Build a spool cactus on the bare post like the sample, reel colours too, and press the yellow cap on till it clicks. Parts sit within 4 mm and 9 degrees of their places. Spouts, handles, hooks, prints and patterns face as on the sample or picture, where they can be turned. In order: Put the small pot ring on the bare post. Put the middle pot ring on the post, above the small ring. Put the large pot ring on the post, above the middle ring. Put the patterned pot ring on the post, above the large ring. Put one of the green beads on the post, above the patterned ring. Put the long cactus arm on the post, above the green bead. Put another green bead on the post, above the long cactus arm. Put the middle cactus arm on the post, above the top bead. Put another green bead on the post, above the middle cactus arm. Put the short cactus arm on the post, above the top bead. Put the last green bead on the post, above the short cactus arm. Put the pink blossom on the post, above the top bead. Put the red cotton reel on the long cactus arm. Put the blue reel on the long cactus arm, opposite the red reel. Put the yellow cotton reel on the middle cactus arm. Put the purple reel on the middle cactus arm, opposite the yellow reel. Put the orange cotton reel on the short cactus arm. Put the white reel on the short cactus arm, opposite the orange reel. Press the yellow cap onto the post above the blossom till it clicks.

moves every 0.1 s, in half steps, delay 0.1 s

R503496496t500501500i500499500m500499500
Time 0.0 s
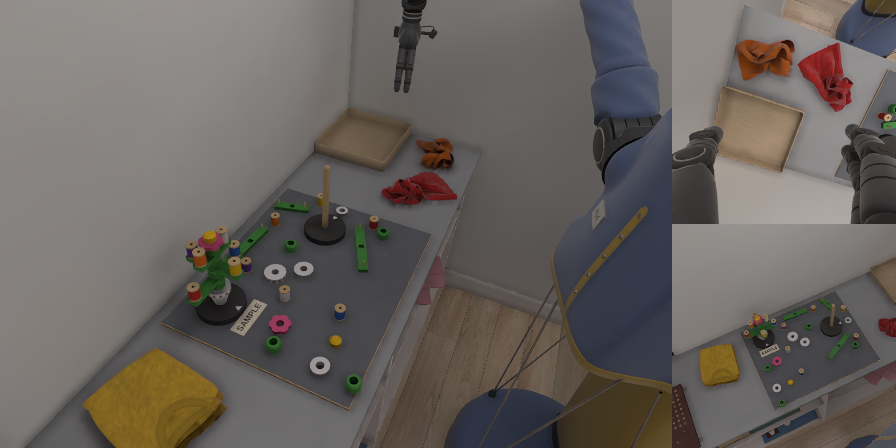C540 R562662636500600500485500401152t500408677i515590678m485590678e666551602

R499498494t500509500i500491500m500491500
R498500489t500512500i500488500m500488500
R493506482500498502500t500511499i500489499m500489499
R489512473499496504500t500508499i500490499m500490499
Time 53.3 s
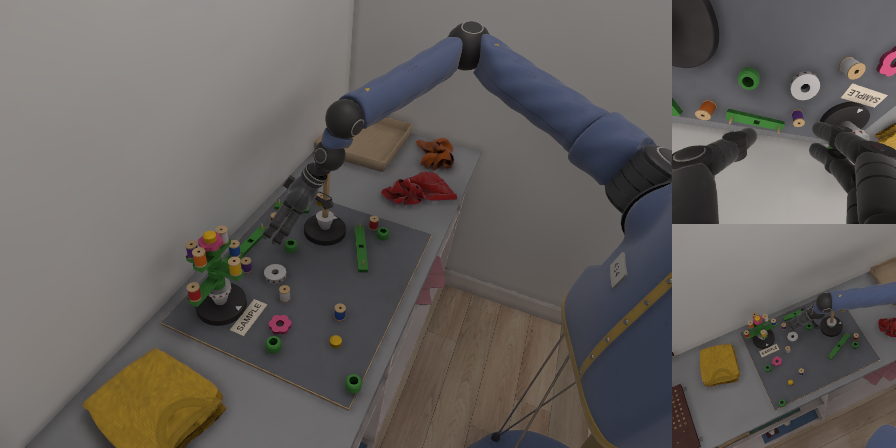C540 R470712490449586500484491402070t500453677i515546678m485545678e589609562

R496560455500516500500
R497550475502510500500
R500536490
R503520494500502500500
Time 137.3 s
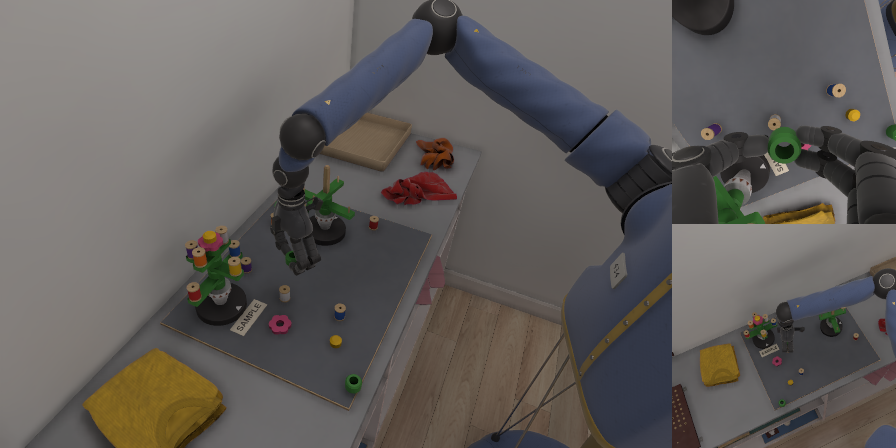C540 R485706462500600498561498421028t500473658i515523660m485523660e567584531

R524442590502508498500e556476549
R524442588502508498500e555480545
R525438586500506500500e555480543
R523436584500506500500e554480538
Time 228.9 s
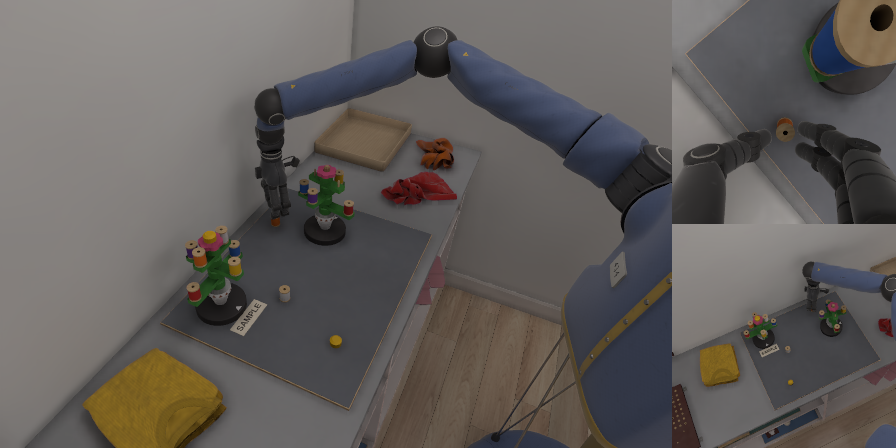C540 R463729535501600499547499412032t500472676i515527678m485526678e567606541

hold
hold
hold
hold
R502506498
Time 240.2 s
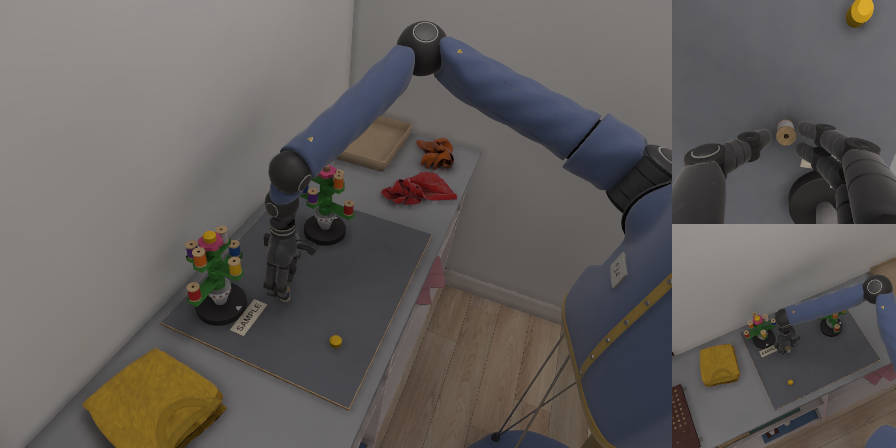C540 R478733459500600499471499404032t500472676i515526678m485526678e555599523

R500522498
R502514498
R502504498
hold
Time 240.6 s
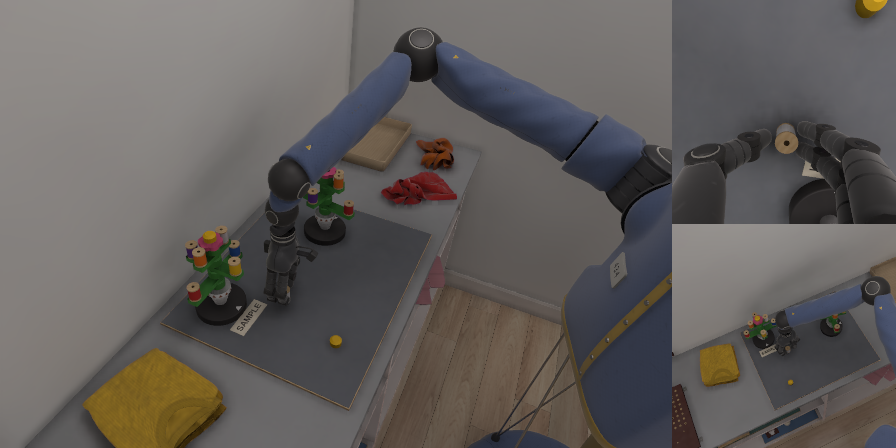C540 R478737460500600499471499404032t500472676i515526678m485526678e554601523

hold
Rt500504500i500497500m500496500
Rt500511500i500489500m500489500
Rt500503500i500498500m500498500
Rt500501500i500499500m500498500
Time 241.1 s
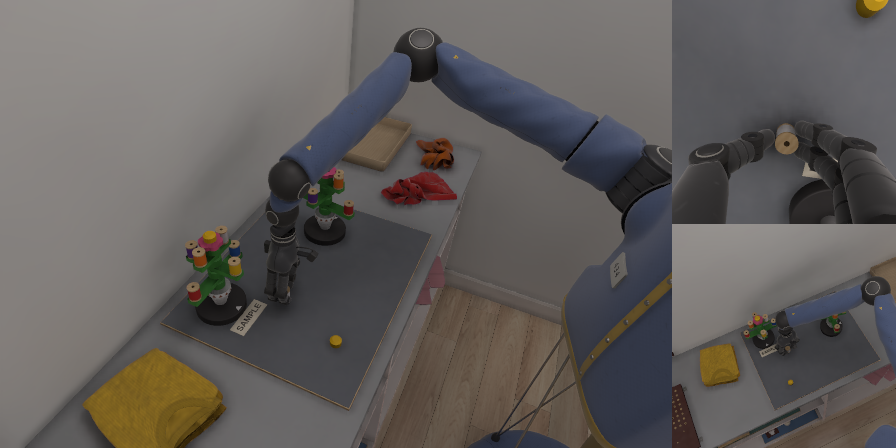C540 R478737460500600499471499404020t500478677i515521678m485521678e554601523

Rt500502499i500499499m500498499
Rt500508498i500494499m500493498
Rt500512496i500491497m500490497
Rt500511496i500491497
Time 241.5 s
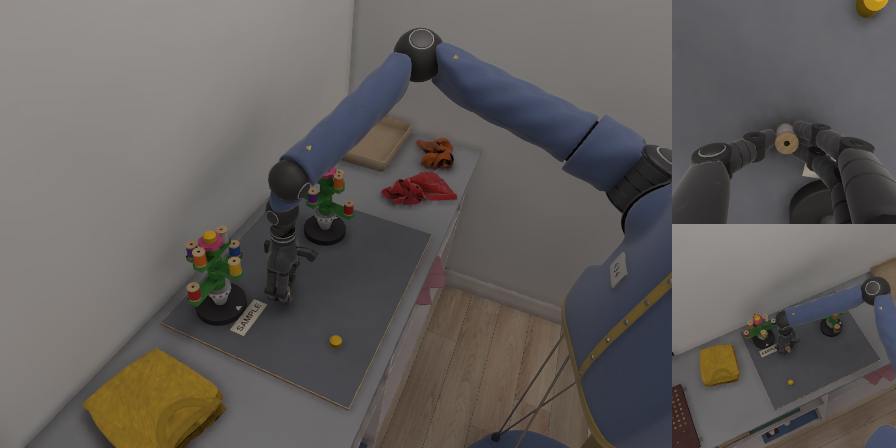C540 R478737460500600499471499404018t500480676i515520678m485520678e554601523

R502494498m500491497
R502486498i500492498e501490496
R502474500
R502456509
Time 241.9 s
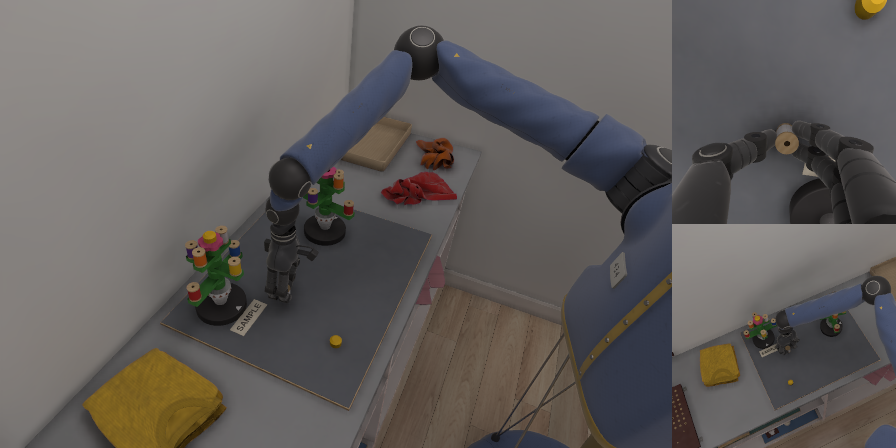C540 R478736460500600499471499404016t500480676i515519677m485519678e554600522

R507440520
R511428539500506500500
R514426555500514500500
R516428568500518500500e543468541
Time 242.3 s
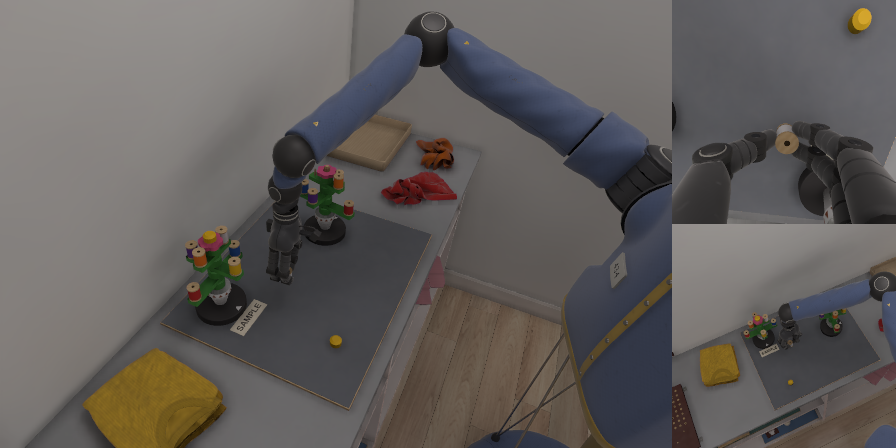C540 R480721468499600499466499406016t500480676i515519678m485519678e562592529

R515430574500518498500e546466539
R517432574500516498500e546472537
R517432574502516500500e546476537
R517432574502516500500e546476535
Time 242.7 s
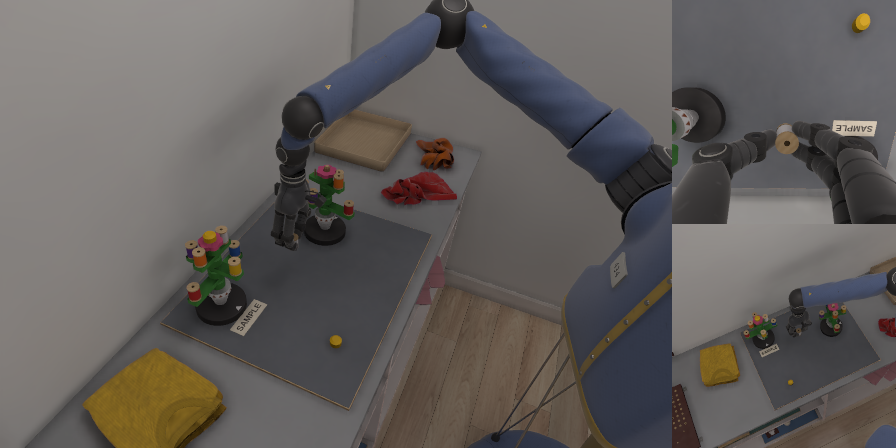C540 R483706485499600499454498411016t500480676i515519678m485519678e574584539

R517430572500516498500
R517430570500518498500
R516428570500518498500
R515428572502516500500e539478521
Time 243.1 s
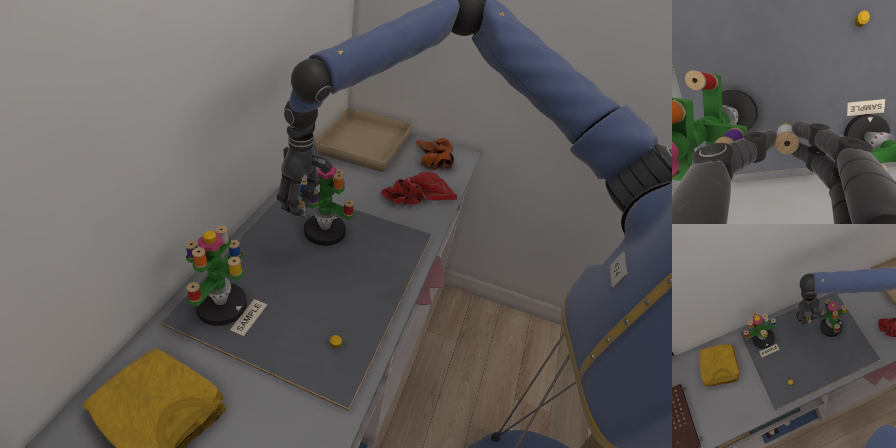C540 R486694499499600498445498417016t500480676i515519678m485519678e582580545

R517430574502516500500e539474517
R520438579502518498500
R519450583502518498500
R519468585500516500500
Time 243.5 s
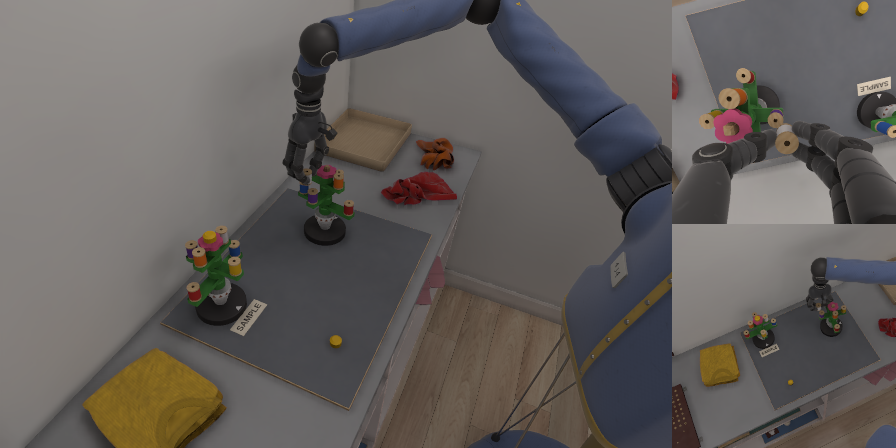C540 R489680517499600499434499425016t500480676i515519678m485519678e592575550

R518488581500514500500e526508523
R516506566502510498500
R512514545502506498500
R508518524
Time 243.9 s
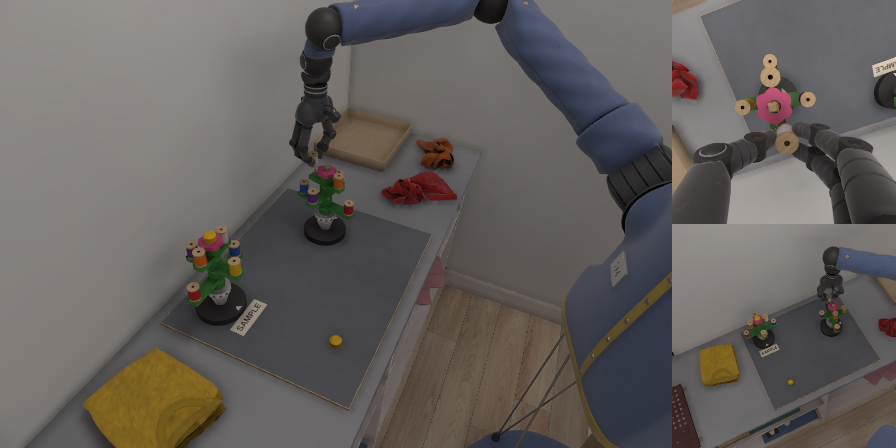C540 R493679533500600499428499431016t500480676i515519678m485519678e599576556

R504514509
R502508500
hold
hold
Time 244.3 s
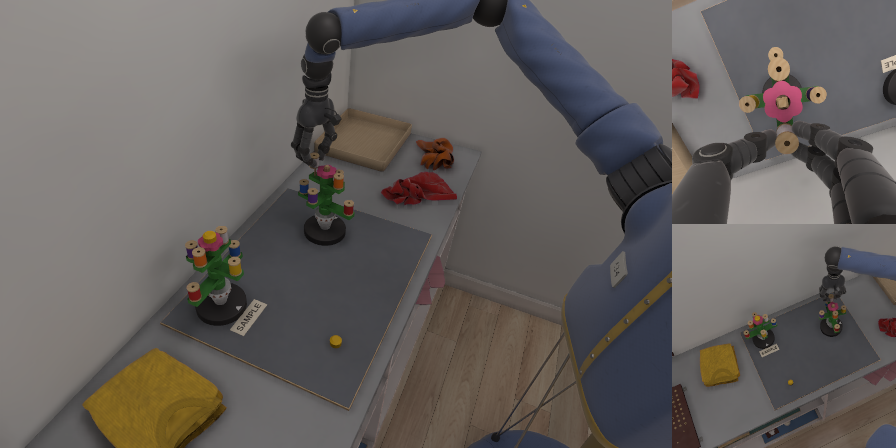C540 R493682536500600499427499431016t500480676i515519678m485519678e600579557

hold
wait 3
R505500497496500501500
R507504495494500501500
R509506498494500501500
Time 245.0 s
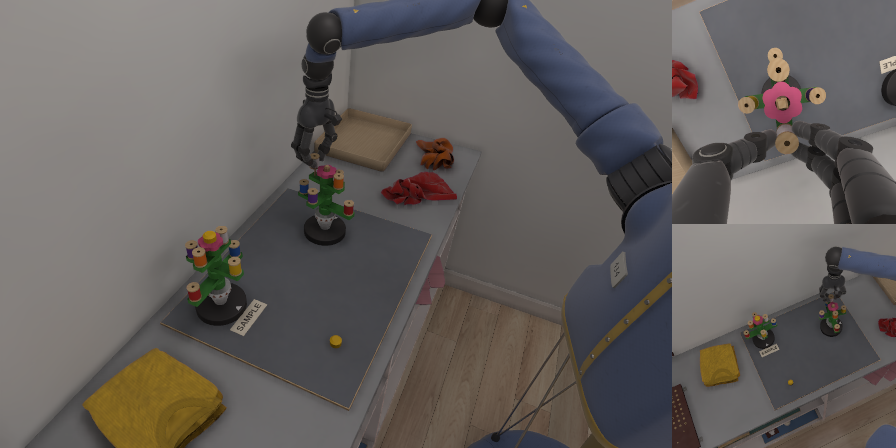C540 R493683535499600497427498431016t500480676i515519678m485519678e600579558

R505506497
R503508496
R501508496
R500508498
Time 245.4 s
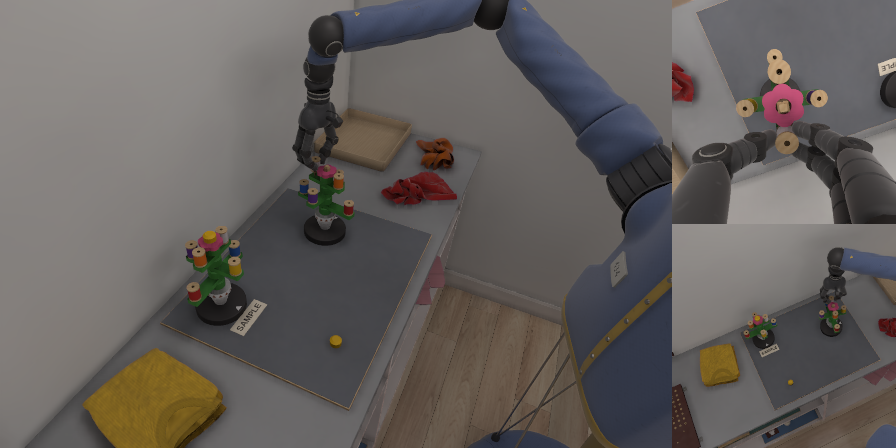C540 R494685535499600495427496431016t500480676i515519678m485519678e601581560

R500506498
R501510496
R501512492
R499510492
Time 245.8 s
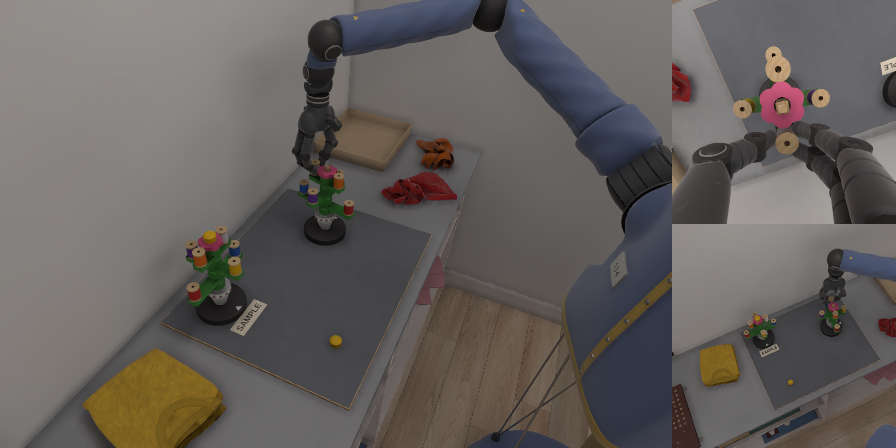C540 R494688535499600495427496432016t500480676i515519678m485519678e601582560

R499506494
R501502496
Re493498495
hold
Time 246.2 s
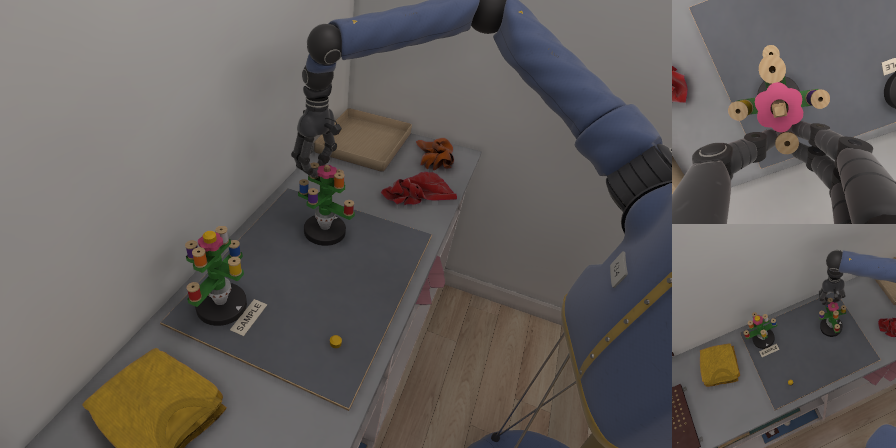C540 R493689534499600495427496431016t500480676i515519678m485519678e600583560

hold
Ri500491497
hold
hold
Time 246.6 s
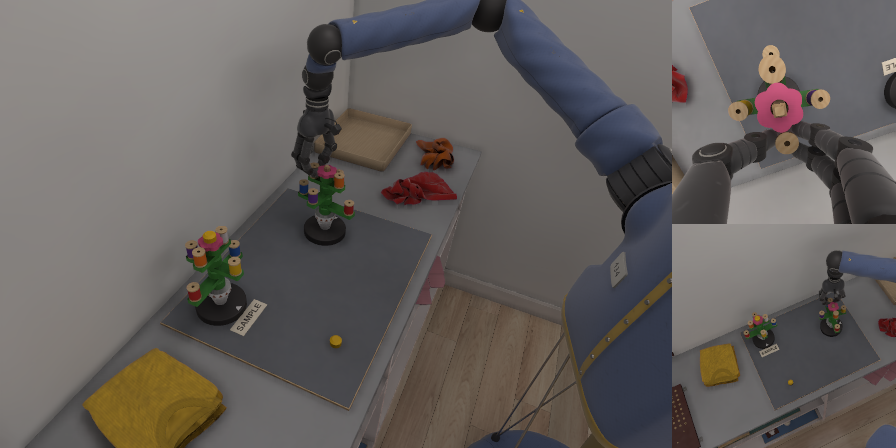C540 R493689534499600495427496431016t500480676i515519678m485519678e600582559

Rt500507498i500493498m500494498
Rt500502499i500498499m500498499
Rt500499500i500501500m500501500
Rt500498500i500502500m500502500
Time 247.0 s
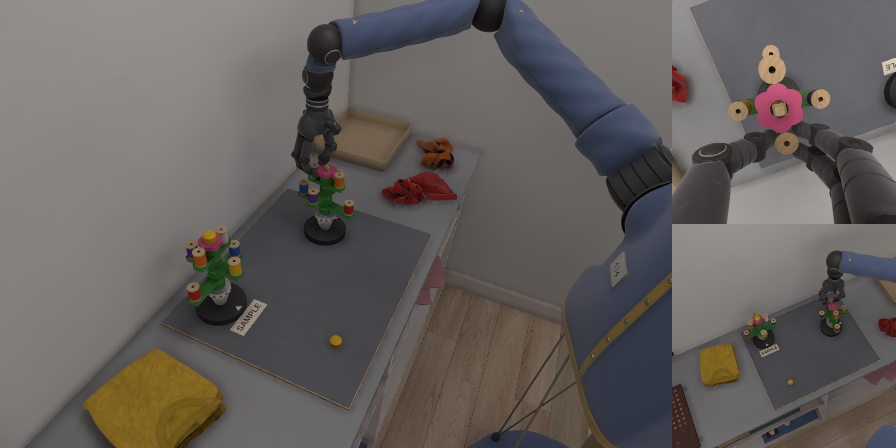C540 R493689534499600495427496431018t500480676i515520678m485520678e600582559

Rt500497500i500503500m500503500
Rt500496500i500504500m500504500
Rt500493500i500507500m500506500
Rm500505500
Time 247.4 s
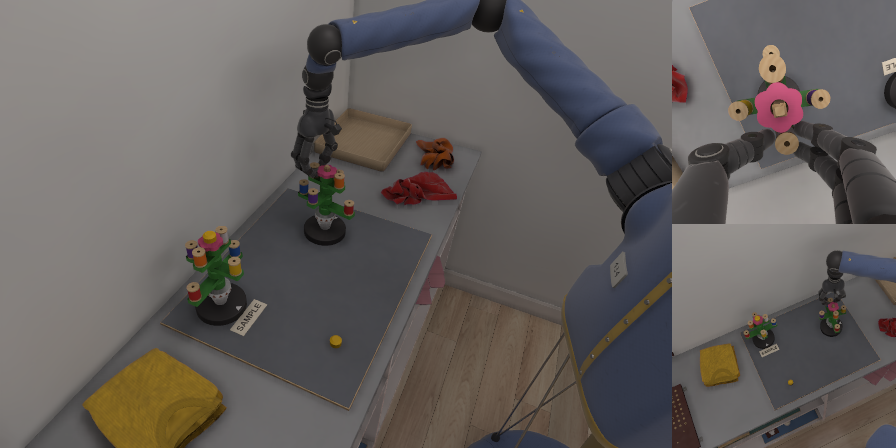C540 R493690534499600495427496431028t500474676i515524678m485524678e600582559

hold
Rm500502500
R502494498
R503484496
R502472490
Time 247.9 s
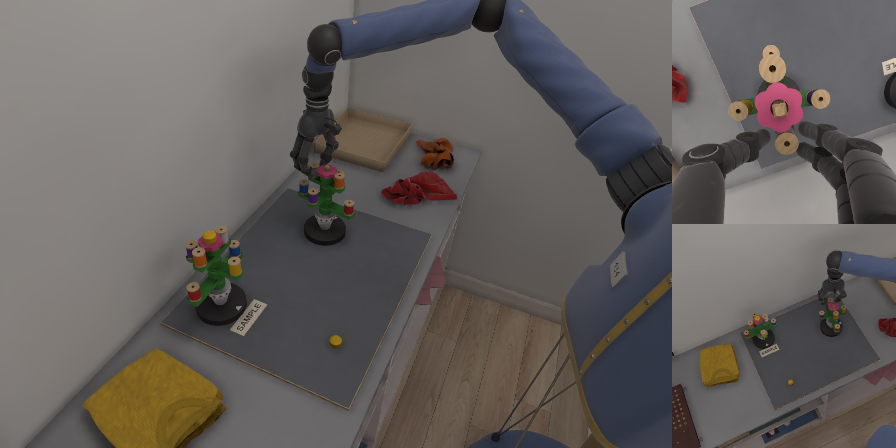C540 R493689534499600495427496431035t500471676i515528678m485528678e600582559

R504454476
R508442459502498498500
R512444435502490498500
R516456413500484500500e490472480
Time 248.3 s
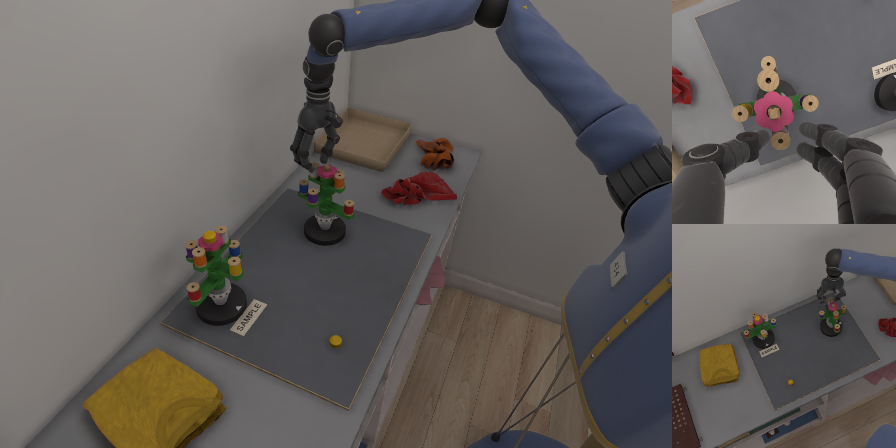C540 R494681530499600495428496431035t500471676i515528678m485528678e601579558

R519480400500480500500e485480481
R520504394500480500500e477494482
R519522398500480500500e473504483
R519532398500480500500e467508482
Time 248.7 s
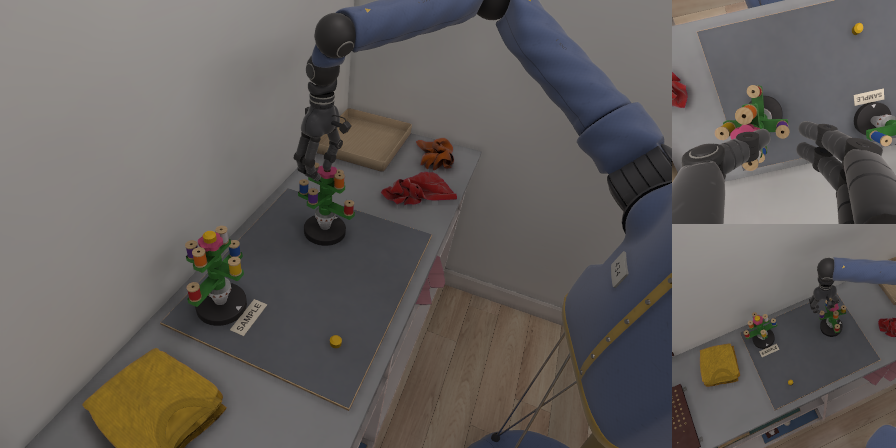C540 R498677510500600496438497422035t500471676i515528678m485528678e598574554

R521538398500480500500e463512481
R521542400500480500500e461514479
R518544402500480500500e459516478
R518546404498480500500e456516476
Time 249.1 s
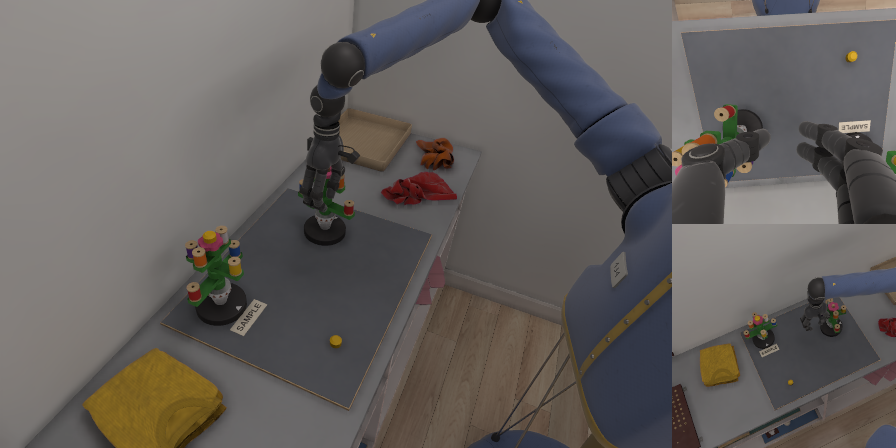C540 R502685488500600498450498413035t500471676i515528678m485528678e591574548

R517546406498480500500e454516471
R520548404500480500500e451520469
R520548404500480500500e450520464
R518548404500480502500e448520460
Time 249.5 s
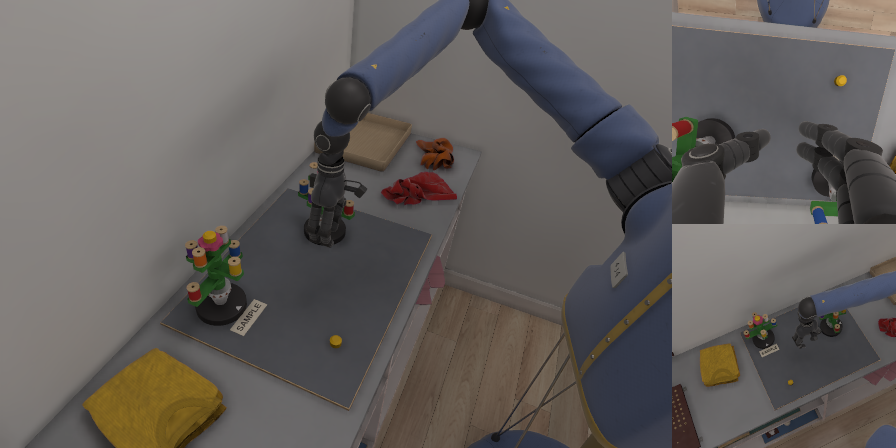C540 R505696468501600498464498407035t500471676i515528678m485528678e580577541

R517546406500482502500e447522458
R518546404500480500500e444522453
R516548403498480500500e443524447
R516550405498480502500e445528445
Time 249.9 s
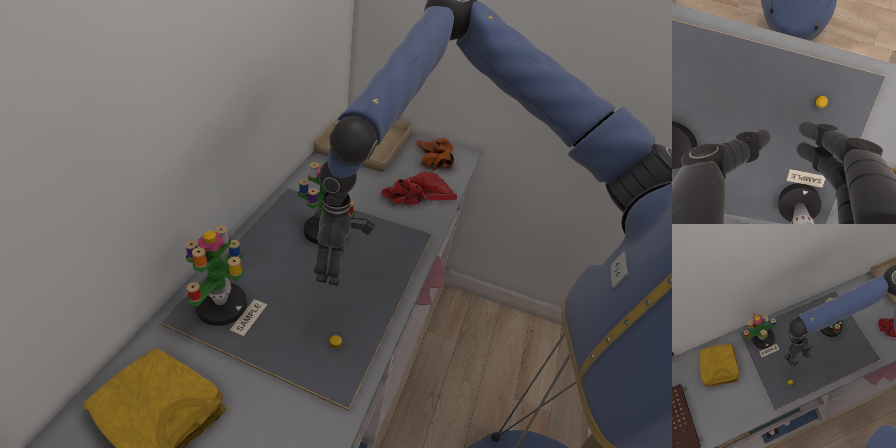C540 R509707447501600499478499402035t500471676i515528678m485528678e568580530

R515556417500482502500e449532448
R511560429500482502500
R507560450500486500500
R505552472500490500500
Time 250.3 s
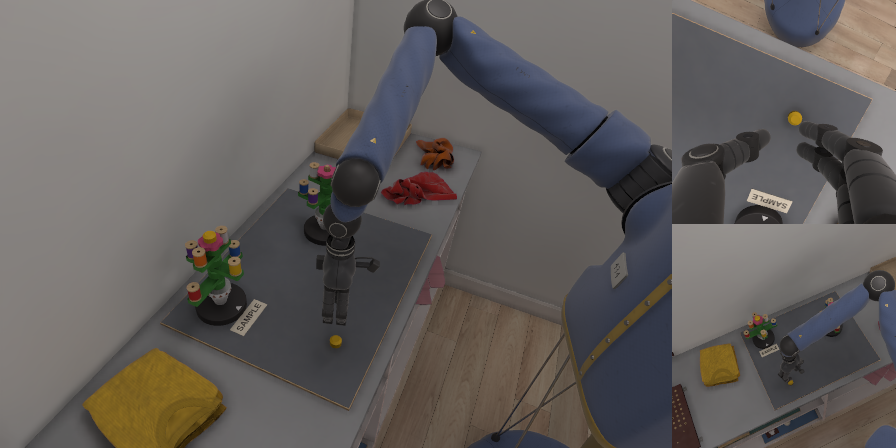C540 R512721428500600499494499400035t500471676i515528678m485528678e554588515

R505538487
R503522494498498502500
R501510496
hold
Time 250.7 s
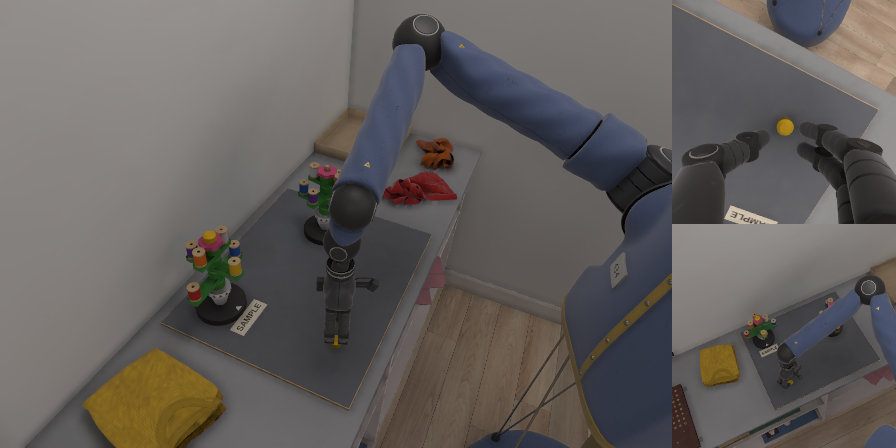C540 R512729425500600498497498400035t500471676i515528678m485528678e552592514

hold
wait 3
R502498498
hold
hold
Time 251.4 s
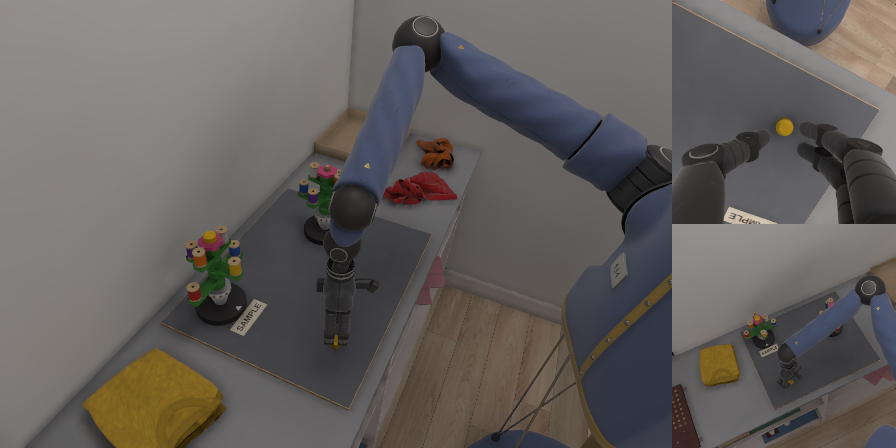C540 R512729425500600498497498400035t500471676i515528678m485528678e552592514

R502506498
R502516498e494510497
R502526498
R500532498
R500532500
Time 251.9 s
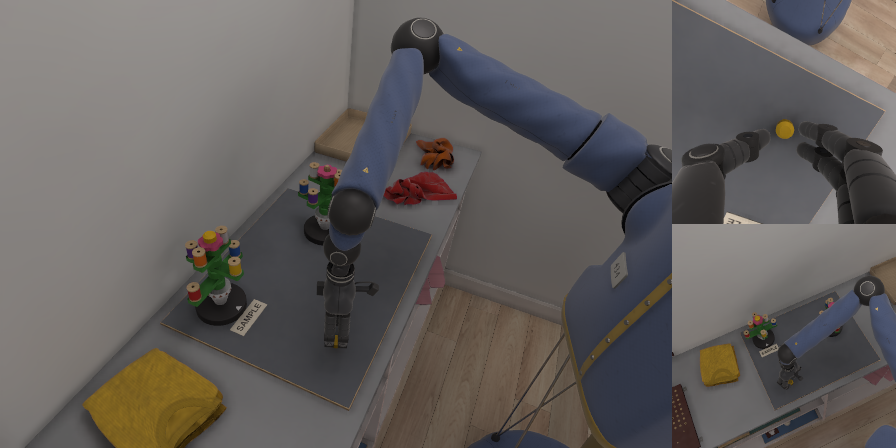C540 R513734425500600498497498400035t500471676i515528678m485528678e550596513

R500526500
R502518498
R503510496
hold
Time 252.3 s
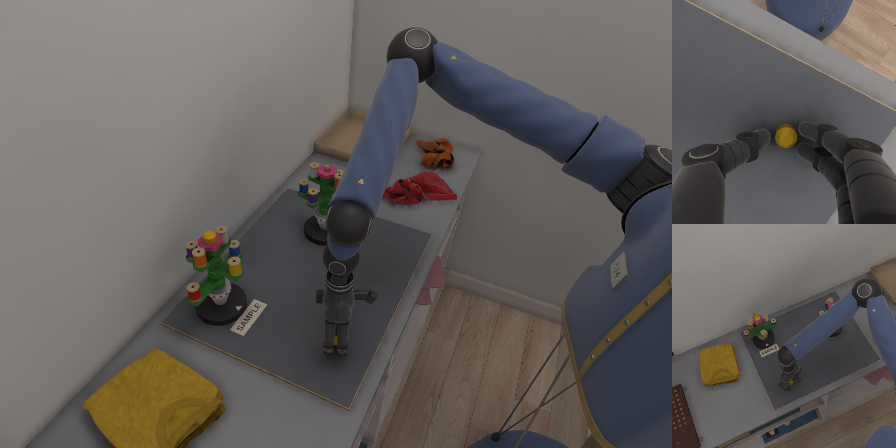C540 R513739425500600498497498400035t500471676i515528678m485528678e549599513

R502498498
hold
hold
Rt500503500i500496500m500496500
R500498498t500511500i500489500m500489500
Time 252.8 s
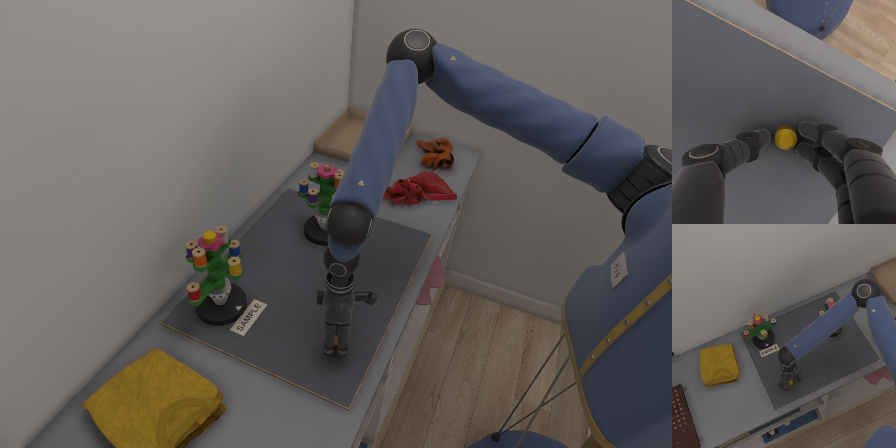C540 R513740425500600498497498400034t500471676i515528678m485528678e549599513

Rt500502500i500499500m500498500
Rt500505499i500496499m500496499
Rt500507498i500495498m500495498
Ri500494499
